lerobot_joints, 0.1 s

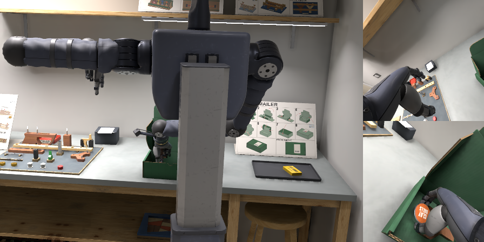R joints 34 -4 -76 71 -4 -79 84, 476 101 890, -1 0 -100, 99 -14 -1, 48, tips 14 12 125, 24 74 126, 6 75 125, -10 43 56, -22 41 51. L joints 73 95 -72 132 60 -54 46, 457 361 1236, 18 0 -98, -98 4 -18, 76, tips 16 -1 124, 24 -92 125, 7 -92 125, -10 -41 66, -21 -39 60. Torso joints 901. Base. Camera -1219 166 1504, 97 -9 -23, -9 -100 3
{"right_j1.pos": 34.0, "right_j2.pos": -3.6, "right_j3.pos": -76.1, "right_j4.pos": 71.2, "right_j5.pos": -4.3, "right_j6.pos": -78.8, "right_j7.pos": 83.9, "right_grip.pos": 50, "right_thumb_x.pos": 14.2, "right_thumb_y.pos": 11.6, "right_thumb_z.pos": 124.5, "right_index_x.pos": 23.6, "right_index_y.pos": 74.3, "right_index_z.pos": 125.6, "right_middle_x.pos": 5.9, "right_middle_y.pos": 75.3, "right_middle_z.pos": 125.3, "right_ring_x.pos": -9.9, "right_ring_y.pos": 42.8, "right_ring_z.pos": 55.7, "right_little_x.pos": -21.8, "right_little_y.pos": 41.4, "right_little_z.pos": 51.3, "left_j1.pos": 73.2, "left_j2.pos": 94.7, "left_j3.pos": -71.9, "left_j4.pos": 132.5, "left_j5.pos": 59.5, "left_j6.pos": -53.7, "left_j7.pos": 46.5, "left_grip.pos": 79, "left_thumb_x.pos": 15.6, "left_thumb_y.pos": -1.4, "left_thumb_z.pos": 124.2, "left_index_x.pos": 24.0, "left_index_y.pos": -92.2, "left_index_z.pos": 125.3, "left_middle_x.pos": 6.5, "left_middle_y.pos": -92.4, "left_middle_z.pos": 125.4, "left_ring_x.pos": -9.7, "left_ring_y.pos": -40.5, "left_ring_z.pos": 66.2, "left_little_x.pos": -21.1, "left_little_y.pos": -38.7, "left_little_z.pos": 59.9, "t1.pos": 900.9, "forward.pos": 0.0, "left.pos": 0.0, "turn_left.pos": 0.0}

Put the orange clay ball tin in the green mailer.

{"right_j1.pos": 36.0, "right_j2.pos": -3.8, "right_j3.pos": -80.8, "right_j4.pos": 67.3, "right_j5.pos": -1.8, "right_j6.pos": -75.7, "right_j7.pos": 88.1, "right_grip.pos": 35, "right_thumb_x.pos": 14.5, "right_thumb_y.pos": 23.5, "right_thumb_z.pos": 123.0, "right_index_x.pos": 23.1, "right_index_y.pos": 68.1, "right_index_z.pos": 124.5, "right_middle_x.pos": 5.9, "right_middle_y.pos": 69.8, "right_middle_z.pos": 123.8, "right_ring_x.pos": -10.1, "right_ring_y.pos": 42.7, "right_ring_z.pos": 55.6, "right_little_x.pos": -21.3, "right_little_y.pos": 41.0, "right_little_z.pos": 51.7, "left_j1.pos": 73.2, "left_j2.pos": 94.8, "left_j3.pos": -71.9, "left_j4.pos": 132.6, "left_j5.pos": 59.5, "left_j6.pos": -53.7, "left_j7.pos": 46.5, "left_grip.pos": 79, "left_thumb_x.pos": 16.0, "left_thumb_y.pos": -1.5, "left_thumb_z.pos": 124.4, "left_index_x.pos": 23.9, "left_index_y.pos": -92.5, "left_index_z.pos": 125.3, "left_middle_x.pos": 6.4, "left_middle_y.pos": -93.0, "left_middle_z.pos": 125.3, "left_ring_x.pos": -9.8, "left_ring_y.pos": -40.3, "left_ring_z.pos": 65.3, "left_little_x.pos": -20.9, "left_little_y.pos": -38.7, "left_little_z.pos": 59.9, "t1.pos": 900.9, "forward.pos": 0.0, "left.pos": 0.0, "turn_left.pos": 0.0}
